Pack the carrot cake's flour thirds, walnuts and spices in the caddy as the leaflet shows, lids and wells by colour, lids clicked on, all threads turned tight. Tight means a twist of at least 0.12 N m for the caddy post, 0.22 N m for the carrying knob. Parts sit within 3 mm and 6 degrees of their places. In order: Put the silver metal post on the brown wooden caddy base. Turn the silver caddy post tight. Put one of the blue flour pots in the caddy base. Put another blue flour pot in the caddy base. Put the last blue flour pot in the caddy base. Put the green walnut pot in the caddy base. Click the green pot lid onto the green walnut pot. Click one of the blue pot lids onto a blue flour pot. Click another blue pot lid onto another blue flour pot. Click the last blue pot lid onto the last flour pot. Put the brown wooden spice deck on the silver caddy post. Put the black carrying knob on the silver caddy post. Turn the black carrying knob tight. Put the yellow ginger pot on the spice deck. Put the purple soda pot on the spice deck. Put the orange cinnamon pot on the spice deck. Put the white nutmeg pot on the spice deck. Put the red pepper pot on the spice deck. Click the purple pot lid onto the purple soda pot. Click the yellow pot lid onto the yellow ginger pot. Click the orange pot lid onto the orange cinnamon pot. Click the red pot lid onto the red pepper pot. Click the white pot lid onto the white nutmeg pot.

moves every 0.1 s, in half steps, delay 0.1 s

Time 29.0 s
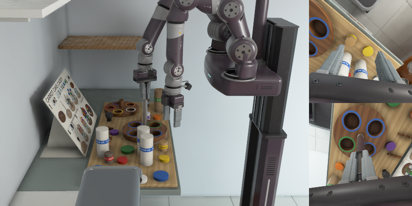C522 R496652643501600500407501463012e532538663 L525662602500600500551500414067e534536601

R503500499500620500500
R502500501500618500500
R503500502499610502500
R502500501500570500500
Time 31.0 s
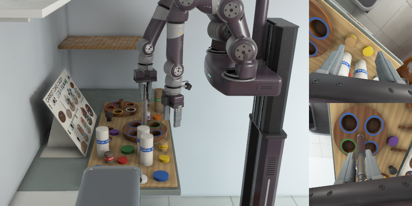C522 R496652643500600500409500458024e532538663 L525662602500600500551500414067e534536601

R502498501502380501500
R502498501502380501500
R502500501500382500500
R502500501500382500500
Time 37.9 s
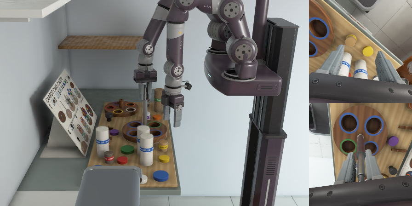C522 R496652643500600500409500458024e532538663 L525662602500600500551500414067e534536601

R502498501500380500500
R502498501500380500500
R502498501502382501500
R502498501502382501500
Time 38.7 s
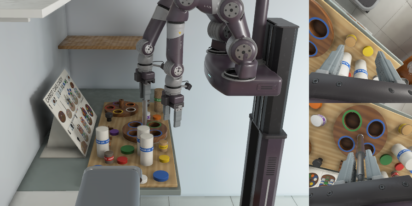C522 R495652643500600500561500421024e532539663 L525662602500600500551500414067e534536601

R503498502500382500500
R502498501500380500500
R502498501502380501500
R502498501502380501500
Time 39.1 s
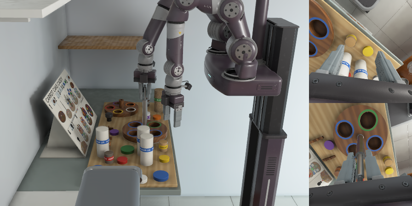C522 R496652643500600500600500498024e532538663 L525662602500600500551500414067e534536601

R503498499500382500500
R502498501500382500500
R502498501500380500500
R502498501499380502500
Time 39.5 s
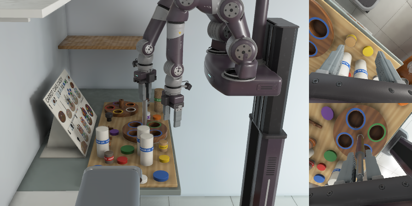C522 R496652643501600500564499577024e532538663 L525662602500600500551500414067e534536601

R502498501501382503500
R502498501502380501500
R502498501500406500500
R502498501500456500500
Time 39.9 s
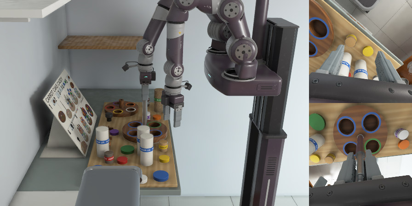C522 R496652643500600501482499598024e532538663 L525662602500600500551500414067e534536601

hold
hold
R502500501500500500476
hold
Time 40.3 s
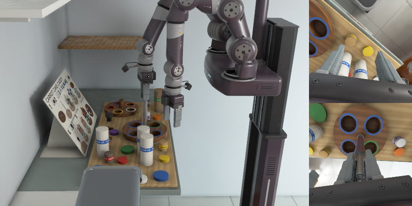C522 R496652643500600501472499596024e532538663 L525662602500600500551500414067e534536601

hold
hold
R503498502499508502500
R502498501499550502500
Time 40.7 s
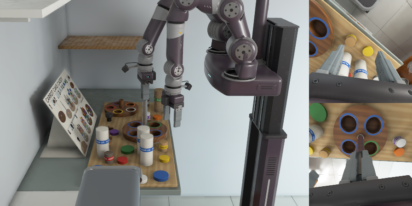C522 R496652643500600501472500596012e531539663 L525662602500600500551500414067e534536601

R502498501500594500500
R502498501500616500500
R503498502499620502500
R502498501499620502500
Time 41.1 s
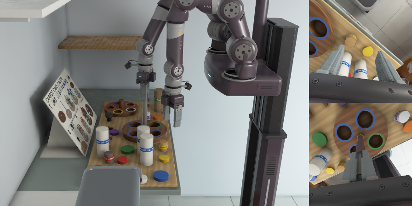C522 R496652643500600501540499592012e532539663 L525662602500600500551500414067e534536601

R502498501498618499500
R503498502497618501500
R503498502499620502500
R502498501497620501500
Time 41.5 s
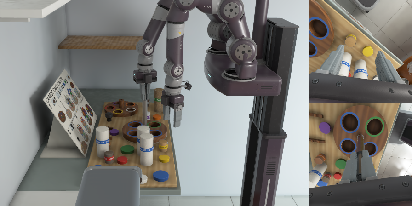C522 R496652643500600501596499527012e532539663 L525662602500600500551500414067e534536601

R503498502497620501500
R503498502499620502500
R503498502499618502500
R503498502499618502500
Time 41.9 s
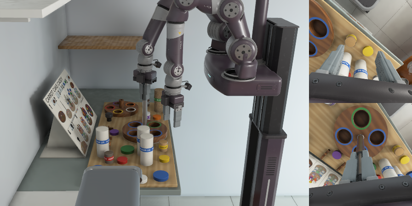C522 R496652643501600501587500450012e532539663 L525662602500600500551500414067e534536601

R503498502499620502500
R503498502499620502500
R503498502499620502500
R503498502499620502500
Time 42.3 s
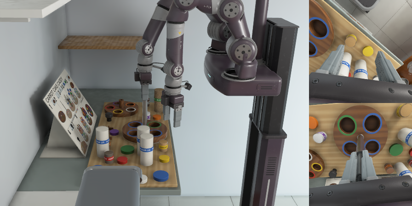C522 R496652643501600501505501400012e531539663 L525662602500600500551500414067e534536601

R503498502499620502500
R503498502499618502500
R503498502499618502500
R503498502499620502500
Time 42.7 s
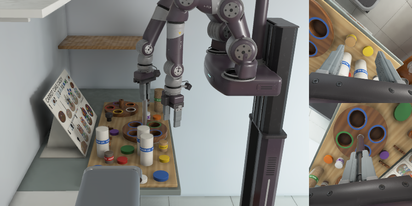C522 R496652643501600500425501434012e531539663 L525662602500600500551500414067e534536601

R502498501499620502500
R502498501500620500500
R502498501500620500500
R503498502500618500500
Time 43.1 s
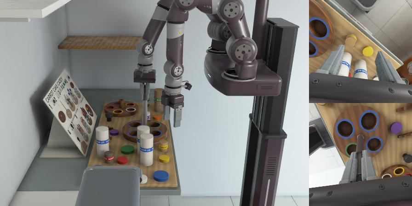C522 R496652643501600500402501518012e531539663 L525662602500600500551500414067e534536601

R503498502500610500500
R502498501500570500500
R502498501500526500500
hold
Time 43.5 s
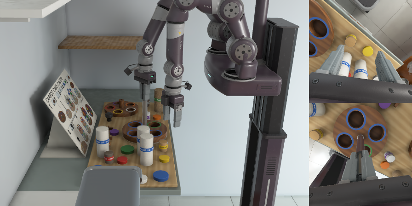C522 R496653643500600500432500573012e531539663 L525662602500600500551500414067e534536601

hold
R502498501500500500512
hold
R503498502500492500500
